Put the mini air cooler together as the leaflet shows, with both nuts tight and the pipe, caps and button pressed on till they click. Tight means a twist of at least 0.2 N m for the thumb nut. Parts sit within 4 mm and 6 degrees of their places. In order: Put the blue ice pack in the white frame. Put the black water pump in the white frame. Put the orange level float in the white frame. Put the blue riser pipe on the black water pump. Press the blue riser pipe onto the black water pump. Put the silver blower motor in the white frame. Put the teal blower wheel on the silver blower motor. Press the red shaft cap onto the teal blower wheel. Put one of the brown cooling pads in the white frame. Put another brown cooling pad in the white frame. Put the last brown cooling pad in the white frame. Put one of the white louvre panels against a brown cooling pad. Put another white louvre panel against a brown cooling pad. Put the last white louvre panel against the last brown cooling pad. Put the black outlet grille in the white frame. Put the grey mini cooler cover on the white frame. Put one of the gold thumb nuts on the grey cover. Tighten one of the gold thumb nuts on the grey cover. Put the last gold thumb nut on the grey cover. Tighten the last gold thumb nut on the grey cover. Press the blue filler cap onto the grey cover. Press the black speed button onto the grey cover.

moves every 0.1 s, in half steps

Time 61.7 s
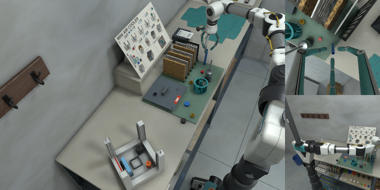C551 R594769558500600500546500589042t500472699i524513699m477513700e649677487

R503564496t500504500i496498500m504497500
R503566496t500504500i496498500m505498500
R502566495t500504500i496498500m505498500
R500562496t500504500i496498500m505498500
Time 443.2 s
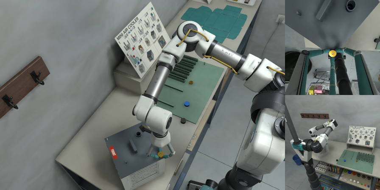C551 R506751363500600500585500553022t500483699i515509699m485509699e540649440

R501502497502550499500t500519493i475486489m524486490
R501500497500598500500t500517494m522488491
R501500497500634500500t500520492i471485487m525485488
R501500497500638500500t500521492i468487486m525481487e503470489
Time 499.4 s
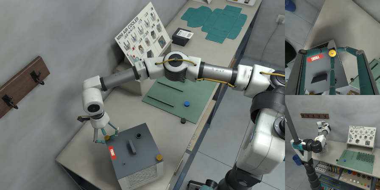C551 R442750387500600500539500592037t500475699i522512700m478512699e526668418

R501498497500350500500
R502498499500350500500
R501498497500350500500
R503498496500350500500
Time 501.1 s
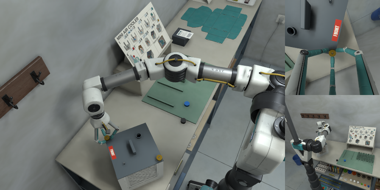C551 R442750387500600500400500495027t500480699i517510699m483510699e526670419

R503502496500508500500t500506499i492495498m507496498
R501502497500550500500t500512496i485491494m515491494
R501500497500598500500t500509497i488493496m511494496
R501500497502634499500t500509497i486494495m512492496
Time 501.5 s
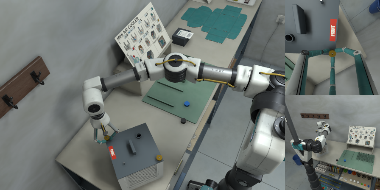C551 R442751387500600500402500519021t500483698i515507699m486509698e526670419

R501498497502648499500t500511497i483493494m514490495
R501498497500650500500t500513496i480492493m517489494
R504498498500650500500t500515495i478491492m519487492
R504498498500650500500t500517494i476489490m522486490
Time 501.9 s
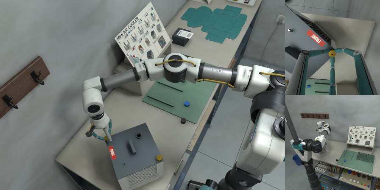C551 R442751387500600500452500588020t500483698i514507699m486509699e526670419

R504498498500652500500t500518494i475489490m523485490
R503498496500652500500
R503498496500652500500e499492494
R503498496500652500500
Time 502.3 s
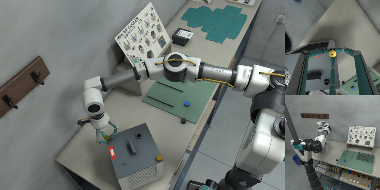C551 R442751387500600500528500596020t500484698i514507699m486509698e526669419

R503498496502650499500
R503498496500650500500t500517494i474490489
R503498496500650500500
R503498496500652500500
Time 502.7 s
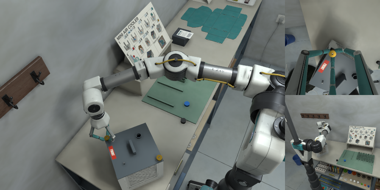C551 R442751387500600500596500527019t500484698i514507699m486509698e526668419

R503498496500652500500
R502498495500652500500
R500498496500650500500
R500498496500650500500
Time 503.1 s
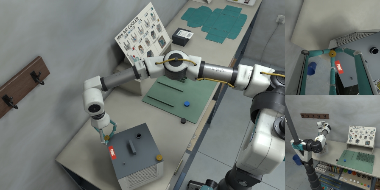C551 R442751387500600500587500451019t500484698i514507699m486509698e526667419

R500498496500650500500
R500498496500652500500i473490489m523484489
R500498496500652500500
R500498496500652500500
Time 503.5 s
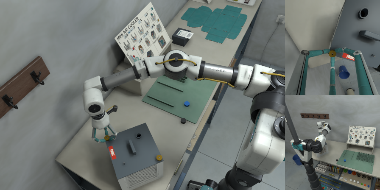C551 R443751387500600500505500400019t500484698i514508699m486509698e526666418

R498498496500650500500
R499498498500650500500
R499498498500642500500e498492492
R499498498500602500500
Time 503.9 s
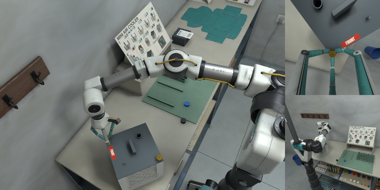C551 R443751387500600500433500425019t500484698i514508699m486508698e526665418

R499498498500554500500
hold
hold
Ri473491489
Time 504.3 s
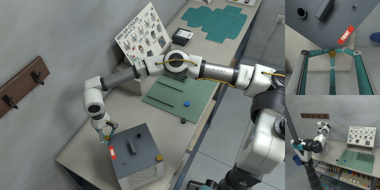C551 R442751386500600499412500452019t500484698i514508699m486508698e526664417

Rt500513496i480493493m518488493
Rt500504499i493498498m506496498
R499496498502492499500t500499500i501500500m500501500
R499496498502450499500t500499500m499501500
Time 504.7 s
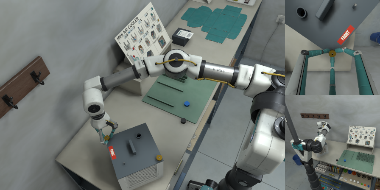C551 R442751387500600500413500451022t500482698i515508699m485509699e526664417

R501496497500402500500t500499500i501501500m498501500
R502496499500366500500t500499500i501501500m498501500
R504498498500354500500t500496500i505503500m496502500
R503498496501350502500t500495500i506503500m496502500
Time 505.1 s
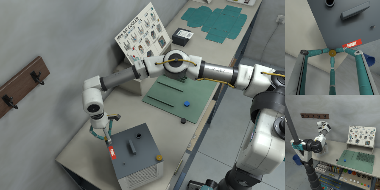C551 R442751387500600500461500408029t500479699i518510699m482510699e526665417

R503498496501348502500m497502500
R501496497500348500500
R501498497500350500500t500499501m499501501
R501498497500350500500
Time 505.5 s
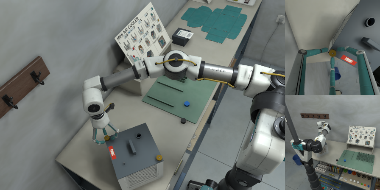C551 R442751387500600500538500407036t500476699i522512699m479512699e526666418

R503498496500350500500
R504498498501348502500
R503498496501348502500
R501498497501348502500
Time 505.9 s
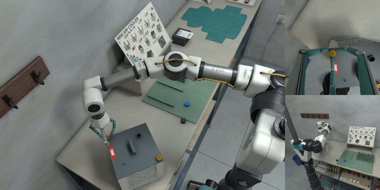C551 R442751387500600500598500483038t500475700i522512699m478513700e526668419

R501496497500350500500
R501496497500350500500
R503496496500350500500
R503498496501350502500
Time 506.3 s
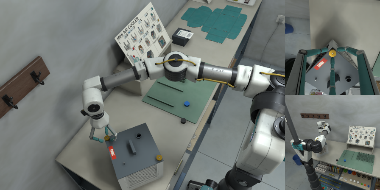C551 R442751387500600500582500557038t500475700i522512699m478513700e526669419

R503498496501350502500
R501498497500350500500
R501498497502348499500e497504490
R501498497500348500500
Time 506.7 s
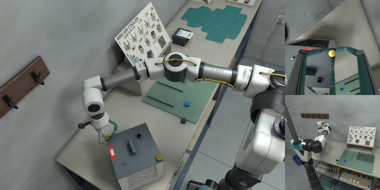C551 R442751387500600500507500600038t500475700i522512699m478513700e526669419

R503498496500348500500
R504498498500350500500
R504496498500350500500
R501496497500350500500
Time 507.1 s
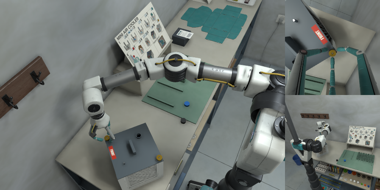C551 R442750387500600500419500559038t500475700i522512699m478513700e526670419

R501498497500358500500
R501498497500398500500
R503498496
hold
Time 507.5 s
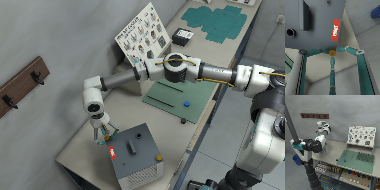C551 R442750387500600500400500497038t500475700i522512699m478513700e526670419

hold
hold
Rt500503500i498499500m503498500
R501500497t500505500i496498500m505497500
Rt500505500m505497500
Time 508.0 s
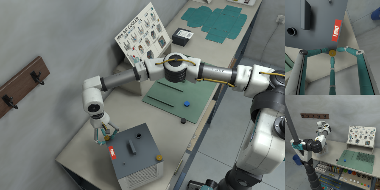C551 R442750387500600500400500496032t500478700i520511699m481511700e526670419

R501502497t500505500i496498500m504497500
R503502496i496498500
R503504496501506502500t500504499i495497499m506497498
R503502496500546500500t500511496i488493495m515492494
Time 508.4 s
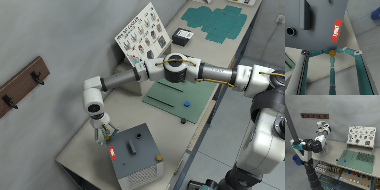C551 R442751387500600500400500497023t500482700i516509699m484509700e526671419

R501502497500590500500t500511496i488493495m516491494
R500500496500626500500t500511496i487493495
R500500496500638500500t500512496i485493495m515490494
R500500496500640500500t500516494i480490492m520488491
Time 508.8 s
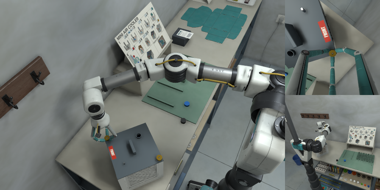C551 R442751387500600500417500555020t500483699i515508698m486508699e526671419

R500500496500640500500t500519493i477488490m524485489
R500500496500642500500t500521492i474486488m527484487
R500498496500642500500
R499498498500642500500
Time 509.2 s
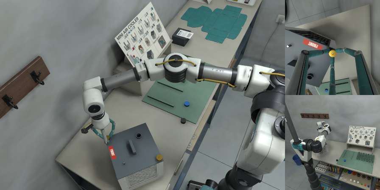C551 R443752387500600500485500599019t500485698i514509698m486508699e526670419

R499500498500642500500
R499500498503642501500
R499500498503642501500
R499500498500642500500
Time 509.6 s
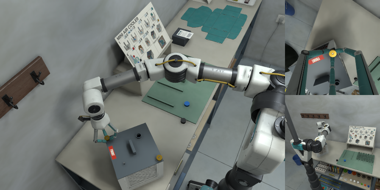C551 R442752386500600500556500583019t500484698i514509698m486508699e525670418

R500500500500640500500
R502500499500628500500
R502500499500612500500
R502500499500594500500
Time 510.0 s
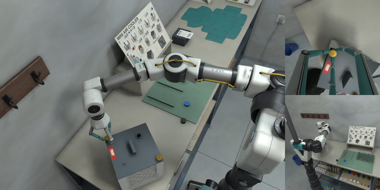C551 R442752386500600500599500510019t500485698i516508698m488509698e526670418

R503498501500580500500t500519493i472487488m525483488
R503498501502566499500e501486493
R503500501502552499500i470490488m523481488
R503498501502532499500
